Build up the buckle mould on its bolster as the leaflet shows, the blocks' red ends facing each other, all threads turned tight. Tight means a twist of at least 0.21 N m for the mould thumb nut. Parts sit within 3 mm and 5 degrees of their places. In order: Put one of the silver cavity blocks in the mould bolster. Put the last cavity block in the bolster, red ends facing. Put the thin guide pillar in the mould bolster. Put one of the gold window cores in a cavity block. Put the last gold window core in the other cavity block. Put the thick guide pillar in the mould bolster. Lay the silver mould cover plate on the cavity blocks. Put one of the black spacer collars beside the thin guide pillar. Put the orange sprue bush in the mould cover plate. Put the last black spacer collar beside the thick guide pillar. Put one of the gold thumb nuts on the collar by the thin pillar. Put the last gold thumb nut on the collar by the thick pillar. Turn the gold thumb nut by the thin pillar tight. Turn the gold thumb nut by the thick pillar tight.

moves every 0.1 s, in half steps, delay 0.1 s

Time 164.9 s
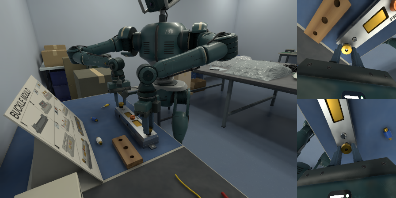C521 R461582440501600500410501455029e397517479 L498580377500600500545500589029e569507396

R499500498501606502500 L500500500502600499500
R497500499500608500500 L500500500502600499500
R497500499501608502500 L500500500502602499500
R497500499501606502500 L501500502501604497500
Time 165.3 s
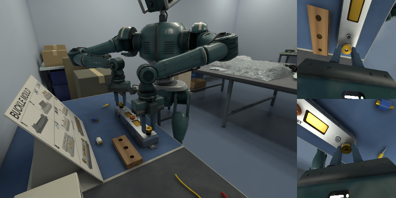C521 R461582440501600500403501525029e397520480 L498580377500600500591501541029e569507396

R497500499501606502500 L501500502501602497500
R497500499501606502500e501508502 L501500502501602497500
R497500499501608502500 L501500502501602497500
R497500499501608502500 L503500501501602497500
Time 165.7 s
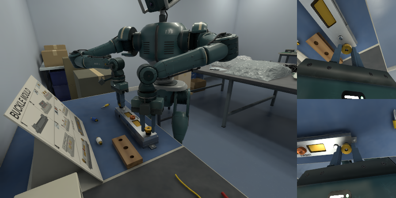C521 R462582440501600500449501586029e398523481 L498580377499600500594501465029e569508396

R496500500503606501500 L503500501501602497500
R496500500503606501500 L503500501500602496500
R496500500503608501500 L503500501500602496500e491492499
R496500500503608501500 L503500501501602497500
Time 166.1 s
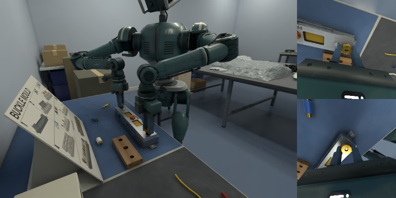C521 R462582440501600499525500597029e398527482 L497580377499600500544501410029e569508396

R496500500503608501500 L502500499499602498500
R496500502503608501500 L504500498499602498500
R496500502503608501500e503510503 L504500498499602498500
R496500502502606499500 L504500498499602498500
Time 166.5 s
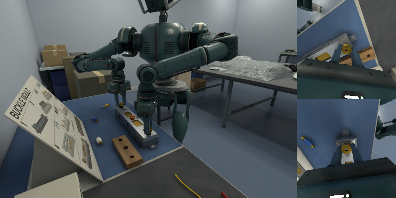C521 R462582440500600499587500549029e399531483 L497580377499600500469500405029e569507396

R496500502502606499500 L504500498499602498500
R496500502502606499500 L504500498499602498500
R496500502502608499500 L503500497499602498500
R496500502502608499500 L501500497499602498500
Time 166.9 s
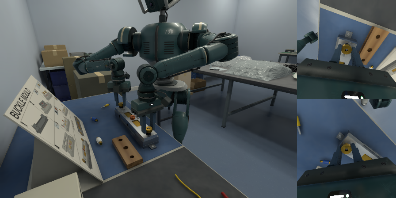C521 R461582440500600500596500473029e401534484 L498580377499600501412499453029e569507396

R498500501502608499500 L501502497499602498500
R498500501500606500500 L501502497499602498500
R498500501500606500500e507516506 L501502497499604498500
R497500499500606500500 L501502497499602498500
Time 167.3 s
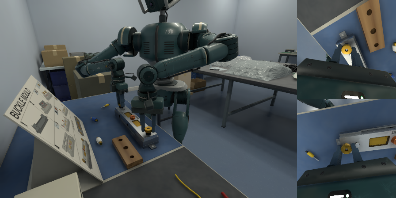C521 R461582440500600500548500413029e403539485 L498580377499600501404499526029e569508396

R497500499502608499500 L501502497499602498500
R497500499502602499500 L499502498499596498500
R497500499501568502500 L499502498499566498500
R497500499501534502510 L499502498499532498510
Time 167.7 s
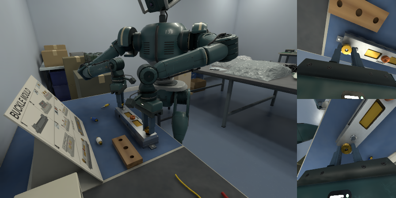C521 R462582440501600500473500404029e405543487 L498580377499600501447499585029e569508396

R497500499500512500509 L499502498497512499509
hold
hold
L500498500
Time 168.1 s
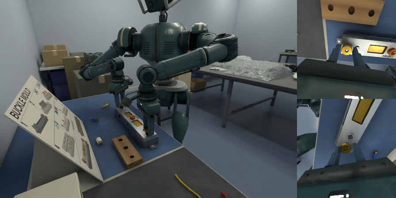C521 R461582440500600500459500409038e405545487 L498581377500600500461500592038e569508396

hold
hold
R500500500500456500500 L500500500500456500500
R500500500500412500500 L500500500500414500500e496494500
R500500500500396500500 L500500500500398500500
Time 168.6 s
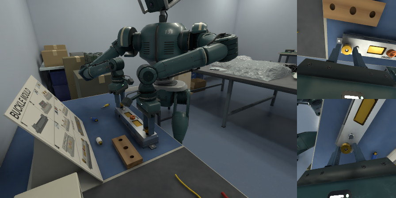C521 R461582440500600500471500404038e405544487 L498580377500600500450500586038e569508396

R500500500500394500500 L500500500498398501500
R500500500500392500500e487474490 L501502502498396501500
R500500500500394500500 L500500500501398502500
R500500500500394500500 L500500500501396502500
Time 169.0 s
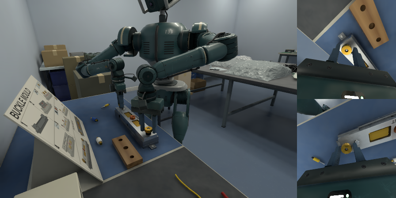C521 R461582440500600500547500412038e402539485 L498581377500600500404500527038e569507396

R501500502500394500500 L500500500500396500500
R500498500500394500500 L500500500498398501500
R500498500500394500500 L500500500498398501500e497494499
R500500500500392500500e492476492 L500500500500396500500
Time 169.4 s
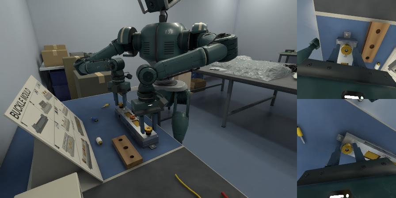C521 R461582440500600500596500472038e401534484 L498581377500600500412500453038e569508396

R500500500499392498500 L500498500500396500500
R500500500499394498500 L500500500498398501500
R500500500500394500500 L500500500498396501500
R502500499500394500500 L500500500498396501500
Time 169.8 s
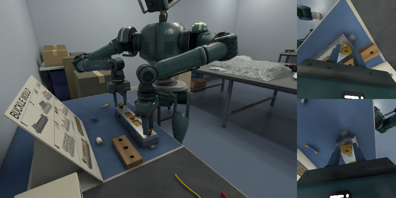C521 R461582440500600500587500550038e399530483 L498580377500600500470500405038e568507396

R502500499500394500500 L500500500498396501500
R500500500500394500500 L500500500500398500500
R500500500500394500500e493480494 L500500500501398502500
R500500500500394500500 L500500500498398501500
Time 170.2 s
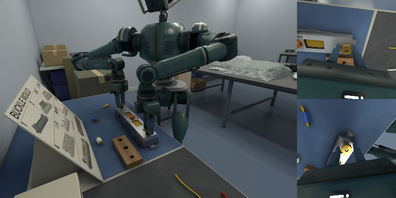C521 R461582440500600500525500597038e399527481 L498580377500600500546500411038e569507396

R500500500498394501500 L500500500498398501500
R500500500499392498500 L500500500498396501500e500494500
R500500500499394498500 L500500500500396500500
R500500500500394500500 L500500500500398500500
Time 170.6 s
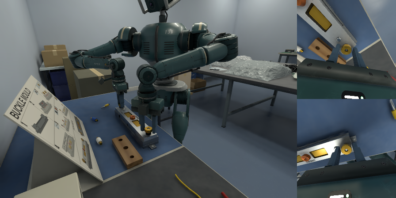C521 R461582440500600500448500585038e398523480 L498581377500600500595500468038e569507396

R500500500500394500500 L500502500500396500500
R500500500500394500500 L500500500498396501500
R500500500499394498500 L500500500498398501500
R500500500499394498500e498480494 L500500500498398501500
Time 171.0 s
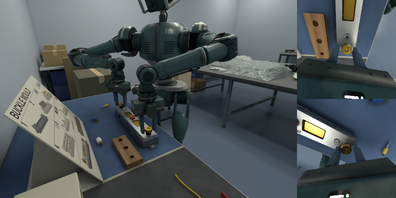C521 R461582440500600500403500523038e397520479 L498581377500600500590500544038e569508396

R500498500498400501500 L500500500500404500500e496494500
R500498500500436500500 L500498500500440500500
R500500500 L500500500500478500500
R500502500500498500500
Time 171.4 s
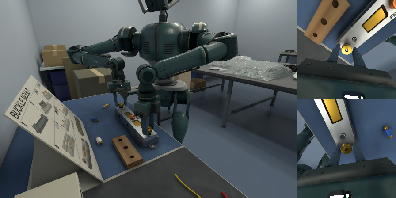C521 R461582440500600500409500458038e397517478 L498580377500600500547500588038e568507396

R500500500500500500462 L500500500500500500462
hold
hold
R500500500
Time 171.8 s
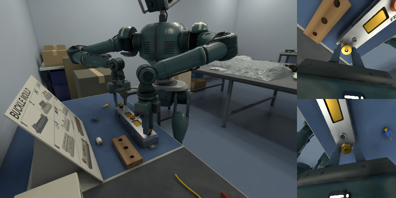C521 R461582440500600500410500456038e397517478 L498581377500600500545500589030e568507396

hold
hold
hold
hold
R500500500500546500500 L500500500500546500500
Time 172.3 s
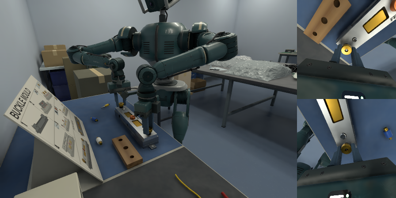C521 R461582440500600500410500456028e397517478 L498581377500600500545500589029e568507396

R500500500500594500500 L500500500500592500500
R497500499501610502500 L500500500502608499500
R497500499501610502500 L500500500502610499500
R497500499501612502500 L500500500502610499500
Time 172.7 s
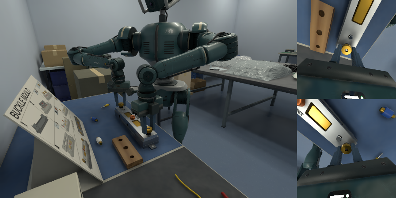C521 R461582440501600500400501509028e397519479 L498581377500600500584500554029e569507396

R497500499501614502500 L500500500501610497500
R497500499501612502500 L500500500501610497500
R497500499501612502500 L502500499501610497500
R497500499503612501500e504510498 L502500499501610497500
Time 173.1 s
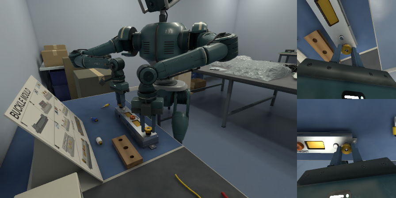C521 R461582440500600499440501580028e398523481 L498581377499600500597501475029e569508396

R497500499503610501500 L502500499501610497500
R497500499503610501500 L502500499499610498500
R496500500503612501500 L502498499499610498500
R496500500503612501500 L502498499499610498500
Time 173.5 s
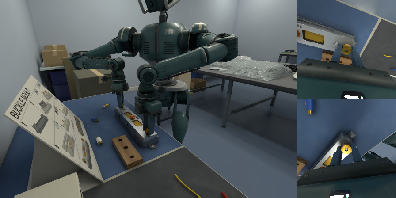C521 R462582440500600499519501598028e398526481 L498581377499600500547501412029e569508396

R496500500503612501500 L502498499499610498500
R496500500502612499500 L502498499499610498500
R496500502502614499500 L502498499499612498500e500492500
R496500502502612499500 L502498499501610497500
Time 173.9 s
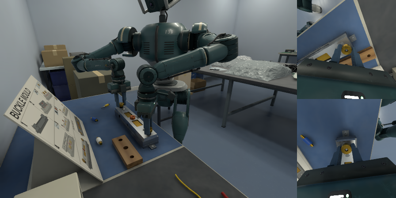C521 R462582440500600499585500552028e399531483 L498581377499600500467500406029e569508396

R498500501502610499500 L502498499501610497500
R498500501502612499500e504516505 L502498499499610498500
R498500501502612499500 L502498499499610498500
R498500501502614499500 L502498499501612497500
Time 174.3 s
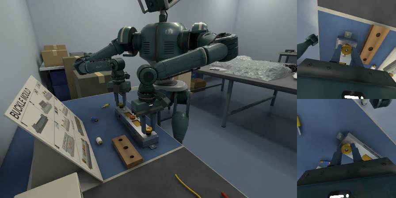C521 R461582440500600499596500472028e401534484 L498581377499600500409499459029e569508396

R497500499502614499500 L501498502501614497500
R497500499500616500500 L501500502501614497500
R498500501500616500500e508520508 L501500502501614497500
R501502502500614500500 L503500501501614497500
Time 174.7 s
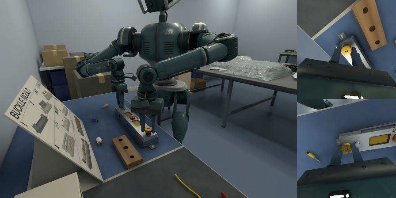C521 R461582440500600500544500410029e403539485 L498581377500600500408500539030e569508396

R501502502500610500500 L502500499499606498500
R500502500500588500500 L502500499499574498500
R499502498503560501500 L500500500499536498500
R499500498500534500500 L499500498500512500500
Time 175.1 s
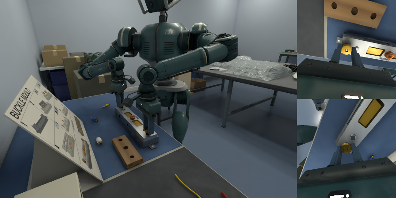C521 R461582440500600500472500404030e404544487 L498581377500600500456500590029e569508396

R501500497 L499500498500506500500
hold
hold
R501500497500510500500
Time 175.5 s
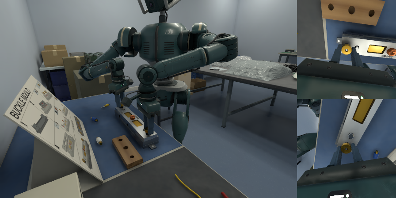C521 R461582440500600500458500409029e405545487 L498581377500600500460500592029e569508396

R501500497500520500500e510514504
R498500496500524500500e531546513
R498500496500524500500e547564520
R498500496498516501500
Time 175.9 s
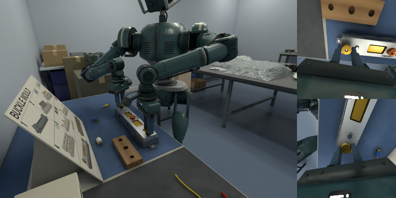C521 R461582440500600500449501414029e408549489 L498581377500600500460500592029e569508396

hold
R498502496
hold
R498502496500500500514 L499500498500502500514
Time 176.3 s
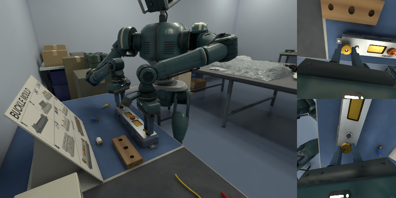C521 R461582440500600500443500418028e412554490 L498581377500600500460500592029e569508396

hold
L500500500
hold
R501494502498498501500 L501494502500498500500
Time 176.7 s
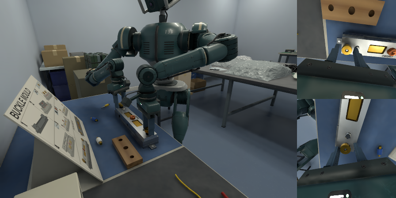C521 R461582440500600500442501418042e412554490 L498580377500600500461500592043e569508396

R500468500498490501500 L500470500500490500500
R500442500499482498500e481466469 L500442500500482500500
R502428499497476493500e464444470 L500428500500478500500e506458498
R504428498493474488500e457434481 L500428500500476500500
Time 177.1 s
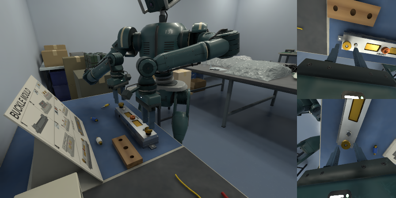C521 R461574440501600499450500413042e410551487 L498572377500600500453500588043e570505395

R504428500493474483500e455432495 L500426500500474500500
R504432500494476481500e461434501 L500432500500474500500
R504456500495484487500e476458504 L500458500500484500500
hold
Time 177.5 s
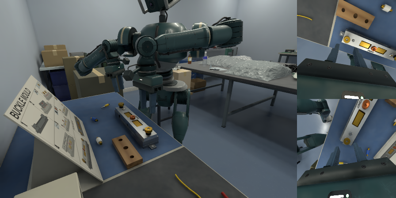C521 R462559440514599495466500406042e401536485 L498557377500600500437500578043e571496396

L500500500
R499502498502500499500
hold
R500500500
